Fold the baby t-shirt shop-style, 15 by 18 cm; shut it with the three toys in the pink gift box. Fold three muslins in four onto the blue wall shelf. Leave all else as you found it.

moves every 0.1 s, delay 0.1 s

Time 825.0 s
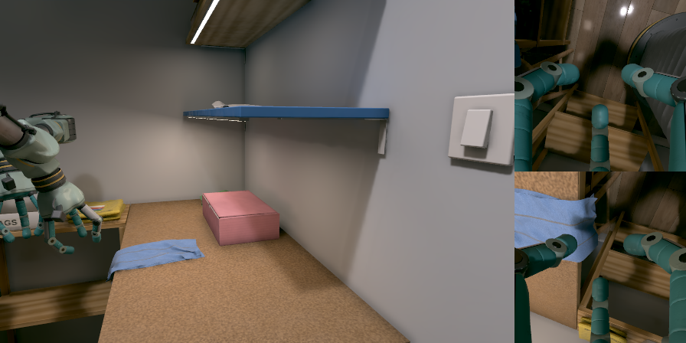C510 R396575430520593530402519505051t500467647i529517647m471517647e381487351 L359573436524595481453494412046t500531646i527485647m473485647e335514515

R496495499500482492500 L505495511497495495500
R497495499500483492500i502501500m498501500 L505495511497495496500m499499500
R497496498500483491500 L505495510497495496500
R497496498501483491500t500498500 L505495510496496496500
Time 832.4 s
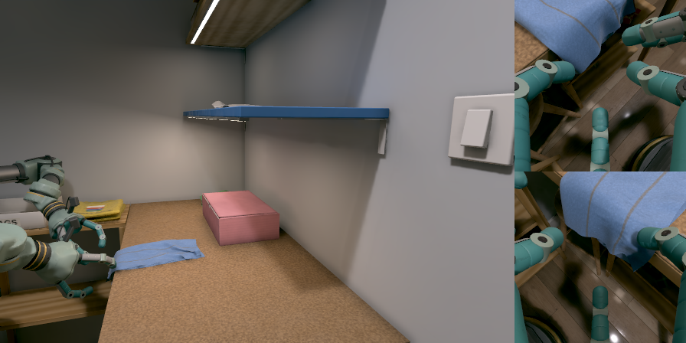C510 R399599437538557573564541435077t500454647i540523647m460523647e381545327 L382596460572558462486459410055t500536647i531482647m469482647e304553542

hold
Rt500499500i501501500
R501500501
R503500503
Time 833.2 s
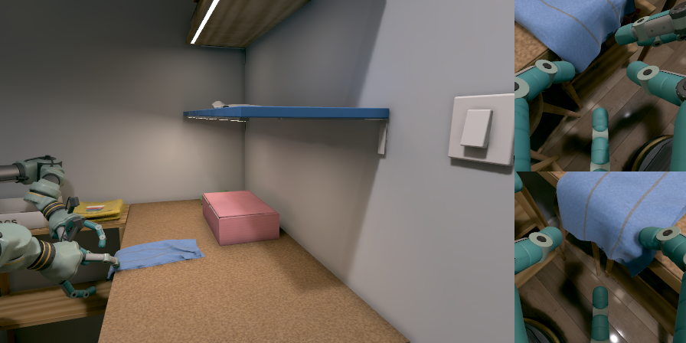C510 R400600439537557573564541435079t500453647i541524647m459524647e381545329 L382597460572558462486459410055t500536647i531482647m469482647e304553542

R504499503
R505499503
R505499503
R505499502
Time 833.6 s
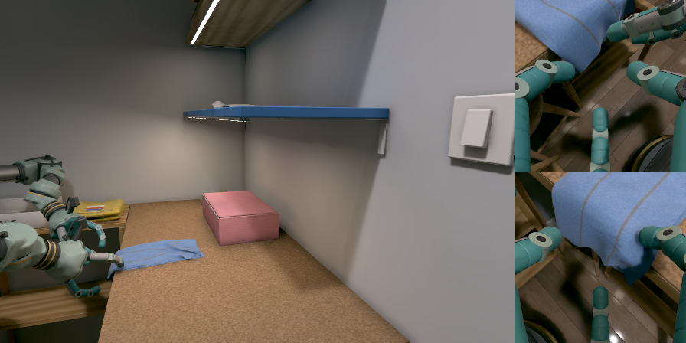C510 R402600440537557573564541435079t500453647i541524647m459524647e382545330 L382597460572558462486459410055t500536647i531482647m469482647e304553542

R505499502
R505499502
R505499502
R505499502
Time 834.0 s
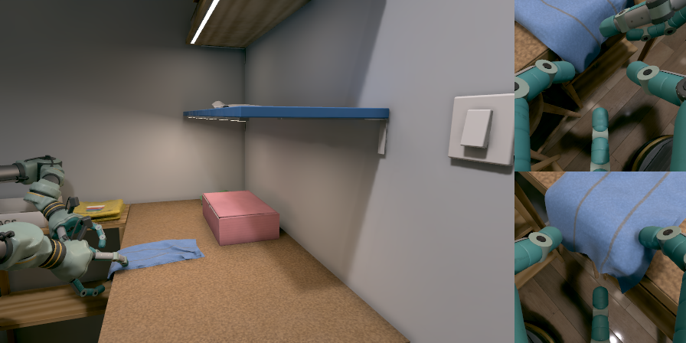C510 R405600441537557573564541435079t500453647i541524647m459524647e382544331 L382597460572558462486459410055t500536647i531482647m469482647e304553542

R505499502
R505499502
R505499501
R506499501
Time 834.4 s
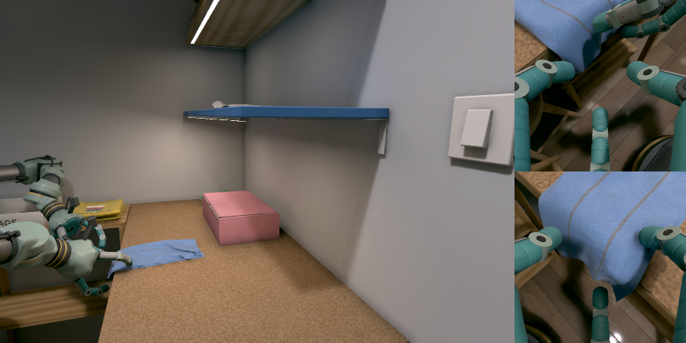C510 R407600442537557573564541435079t500453647i541524647m459524647e382544332 L382597460572558462486459410055t500536647i531482647m469482647e304553542

R506498501
R505498502
R505498502
R505499501
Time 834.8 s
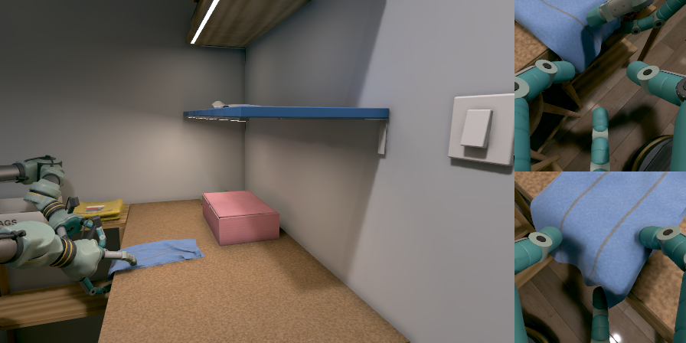C510 R410600443537557573564541435079t500453647i541524647m459524647e383544333 L382597460572558462486459410055t500536647i531482647m469482647e304553542

R505499501
R503499501
hold
hold
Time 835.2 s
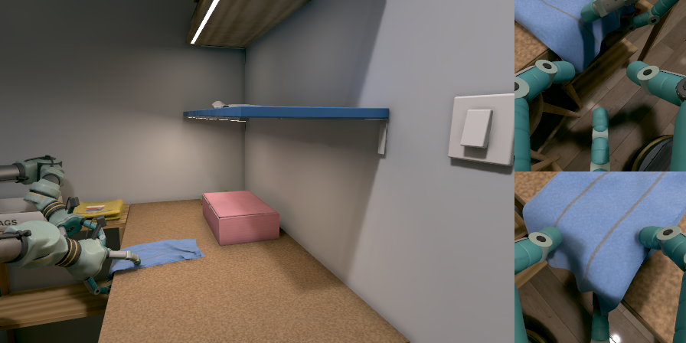C510 R411600443537557573564541435079t500453647i541524647m459524647e383544334 L382597460572558462486459410055t500536647i531482647m469482647e304553542

R499498499
R498497499t500501500i499500500m501499500
R497496498
R496495498t500503500i497498500m503498500
R496495497t500505499i493496499m506496499
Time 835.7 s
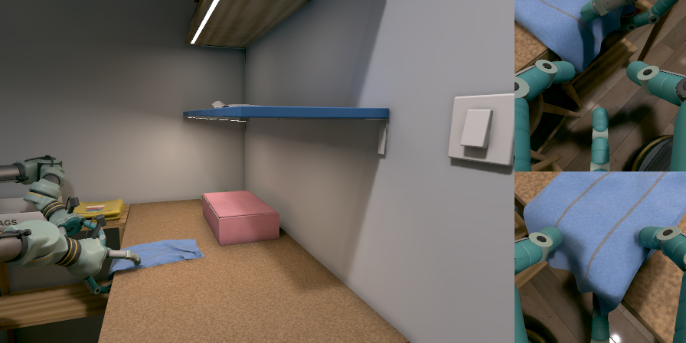C510 R411599443537557573564541435078t500453647i541524647m459524647e383543333 L382597460572558462486459410055t500536647i531482647m469482647e304553542

R495494497t500503500i497498500m503498500
R495495497t500505499i495497499m505497499
R495495497t500511498i488493497m513493497
R497495497t500502500i498499500m502499500
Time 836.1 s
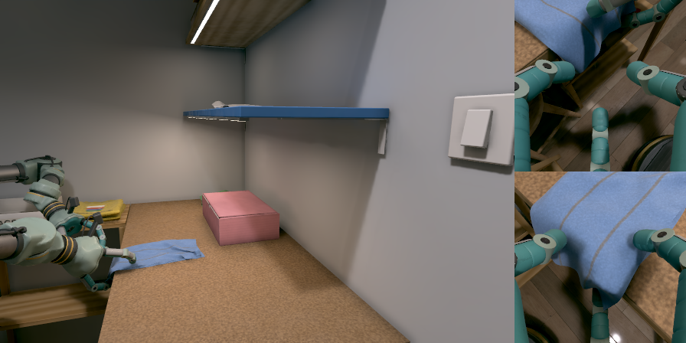C510 R410598442537557573564541435068t500457647i536521646m464521646e382542332 L382597460572558462486459410055t500536647i531482647m469482647e304553542

R498495497t500507499i491495499m509495499e499493500
R498495498t500500501i502501502m498501502e500494503
R497496498t500505499i495497499m505497499
R497495498t500501501i501500501m499500501
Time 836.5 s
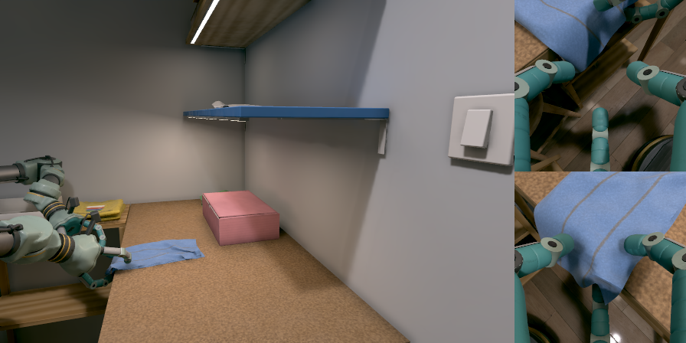C510 R409596441538557573564541435051t500465646i528516646m472516646e382540332 L382597460572558462486459410055t500536647i531482647m469482647e304553542

R497498497t500503500i495497499m505497499
R497497497t500510498i486492496m514492496
R497496498t500504501i497498501m503499501
R498496498t500502501m499501502
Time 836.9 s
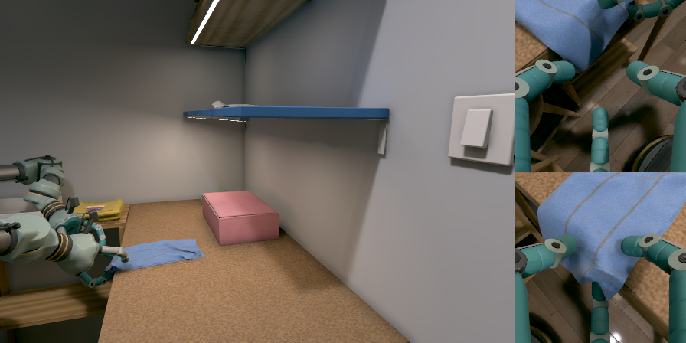C510 R408595440537557573564541435035t500472645i521512644m479512644e382539330 L382597460572558462486459410055t500536647i531482647m469482647e304553542

R498497498t500502500i499499500m501499500
R498497497t500502500i500500501m500500501
R497497497t500504499i495497499m505497499
R497497498t500510497i487493495m513493495
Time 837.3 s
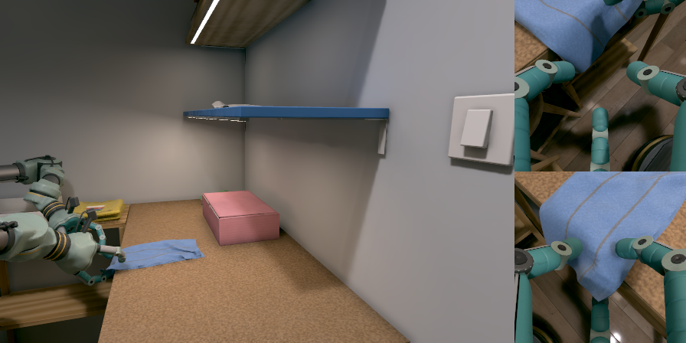C510 R408595440537557573564541435034t500473646i521512645m479512645e381539330 L382597460572558462486459410055t500536647i531482647m469482647e304553542

R498497498t500503501i497499501m503498501
R498497498t500502502
Rt500500501i500500501m500500501
Rt500507497i491495496m509495496
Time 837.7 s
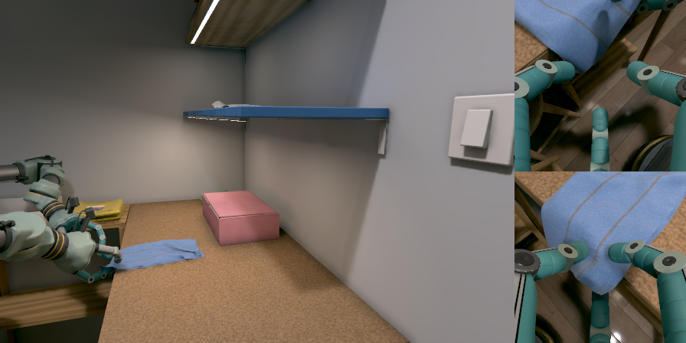C510 R407594439537557573564541435023t500478646i516510646m484509646e381539329 L382597460572558462486459410055t500536647i531482647m469482647e304553542

Rt500501500i502501500m498501500
R499498499i504502502m496502502
hold
hold
